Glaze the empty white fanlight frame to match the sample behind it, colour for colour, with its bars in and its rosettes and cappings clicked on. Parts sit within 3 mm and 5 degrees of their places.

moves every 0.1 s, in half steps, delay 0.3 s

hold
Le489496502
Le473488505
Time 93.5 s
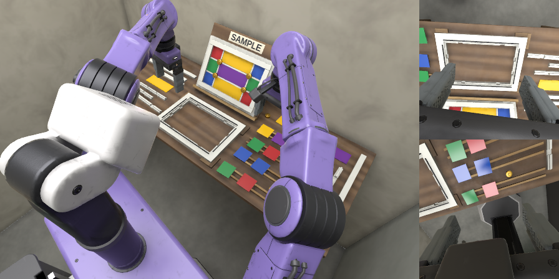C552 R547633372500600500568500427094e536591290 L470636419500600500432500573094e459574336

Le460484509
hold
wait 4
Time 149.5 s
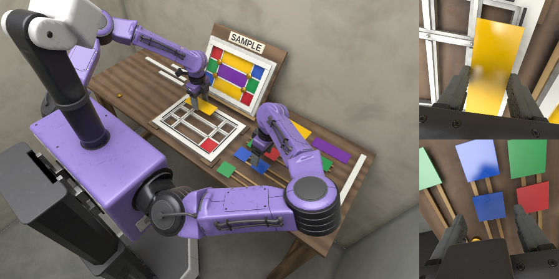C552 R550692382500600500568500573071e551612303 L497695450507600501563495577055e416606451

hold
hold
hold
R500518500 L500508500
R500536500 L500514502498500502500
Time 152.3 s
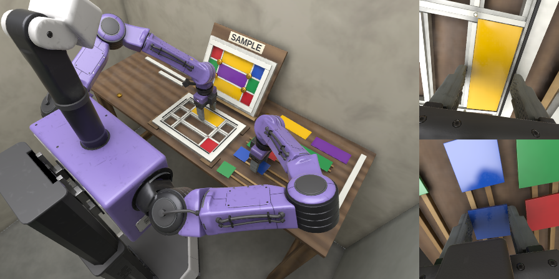C552 R550703383500600501568500574054e552616305 L500699447507600501563495577062e421607449

R398452567500498502500 L357482549499500504495e365484528
R382470576499498504500 L348492551
R375484581501498506500e477468602 L346496553499500504497
R371494582e472474607 L344498550499500504500
R369498581503498507500e467482610 L344500550499500506500
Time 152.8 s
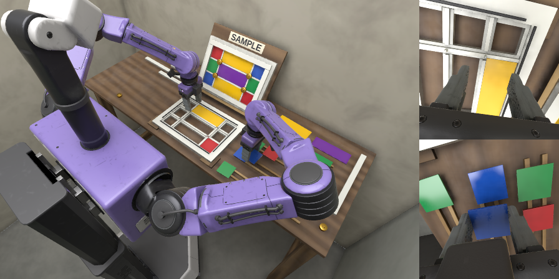C552 R535693392499600500567501574054e550608313 L477692455506600502563495577054e401602453

R369498583e461484613 L344502550
R369500583501498504500e455488612 L344502550499500506495
R369500583501498506500 L344502550
R369500583 L344502550e339596466
R369500583503498507500 L345502548499500504500e339648458
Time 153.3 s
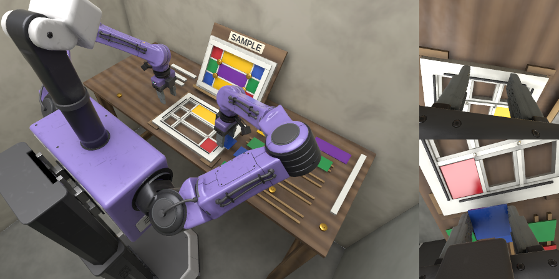C552 R513692406496600500566502575054e543604333 L452692464504600501563496577050e372606454

R369500583 L349502547497502504495e355710451
R369500583503498505500 L351506548497502506500e383740438
R369500583501498504500 L350508550e418722426
R369502583501496506500 L350510550e440674416
R371506582 L350510550501498508497e455626416
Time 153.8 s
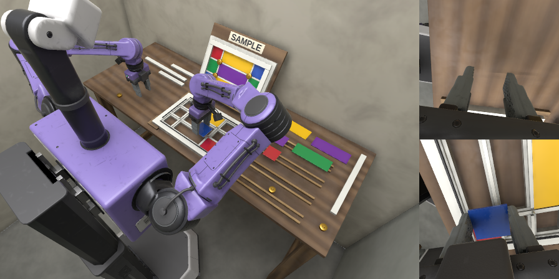C552 R487692422493600500565504576054e531604353 L421691473504600500564498577045e342634446

R376514579503498507500 L368510543e466584429
R385522572503498505500 L392512533e479556447
R407532560 L429512521
R433538544 L459508513
R460532527
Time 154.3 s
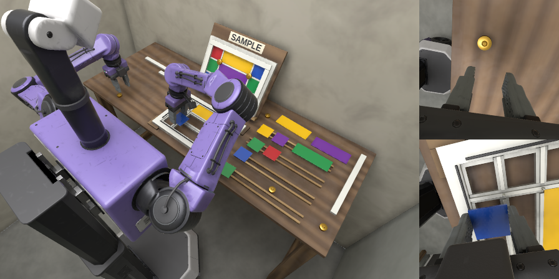C552 R466693435491600500564506577054e515610370 L399693481502600500564499577042e334660432

hold
hold
hold
hold
hold
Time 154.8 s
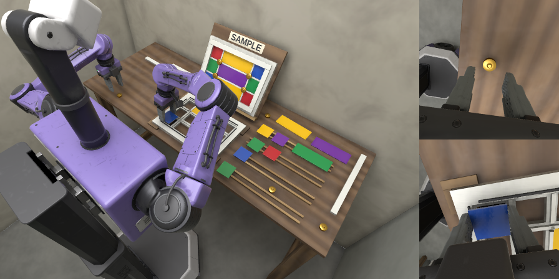C552 R457699441490599501563506577054e507615375 L394694482500600500564500577042e333662430

R502508500500500502500
R502514498
R504518499
R504514501500500502500
R506508501
R510504502
R510502500
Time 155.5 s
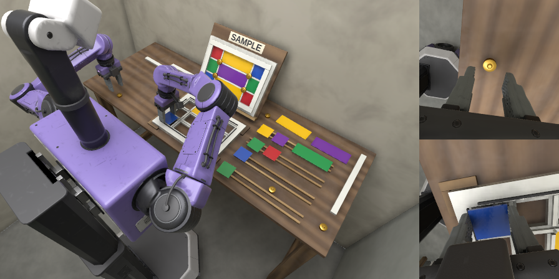C552 R458701441489599501563506577054e507616376 L394694482500600500564500577042e333662430

hold
hold
R502500500500500500511
R502498500
hold
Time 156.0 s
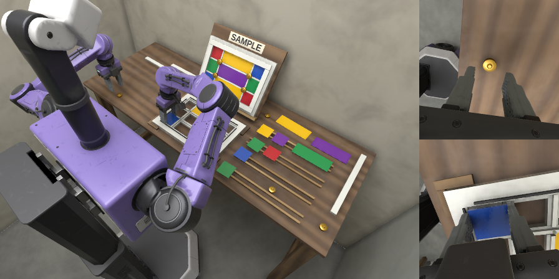C552 R459701441488599501563507577054e508617375 L394694482500600500564500577042e333662430

R500494500
R500488498
R505470497
R516452491
R546448472500500498500e541462467
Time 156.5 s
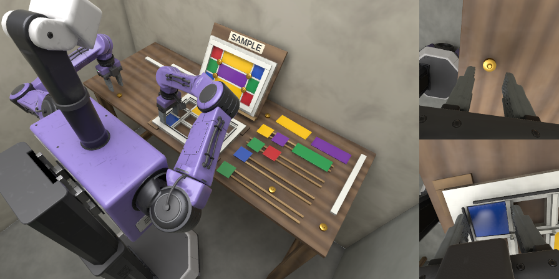C552 R459701441488599501563507577065e508616375 L394694482500600500564500577042e333662430

R578456451501500496503e566458449
R610470433499500494500e586458433
R628482424e594462420
R635490417499500494500e593468414
R638496416497500493500e590476409
